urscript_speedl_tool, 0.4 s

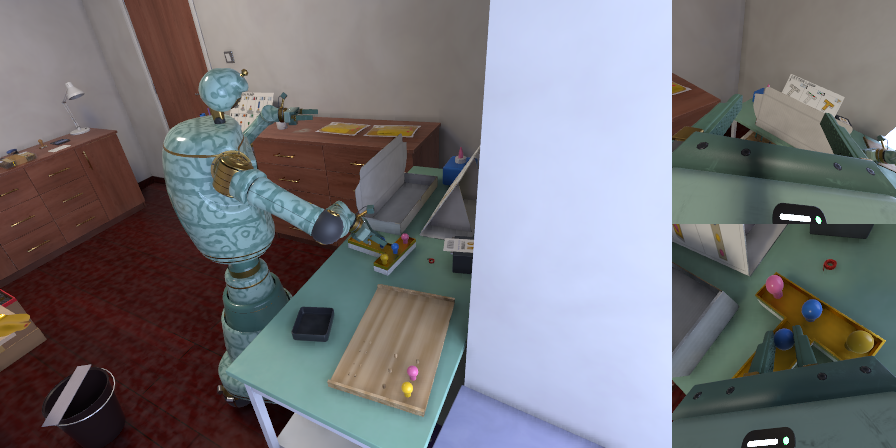R 65 820 1205, 69 71 15, 21 0 -98, 25. L -168 486 1782, 99 7 -15, -14 -7 -99, 110. Base. Camera 882, -7 52 85, 99 13 0

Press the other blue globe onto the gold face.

speedl(in_tool([-0.024, -0.001, 0.026, 0.00, 0.00, 0.00]), a=5) # right
rq_move(255) # right
speedl(in_tool([0.000, 0.000, 0.000, 0.00, 0.00, 0.00]), a=5) # left
rq_move(0) # left
set_base([0.000, 0.000, 0.000])
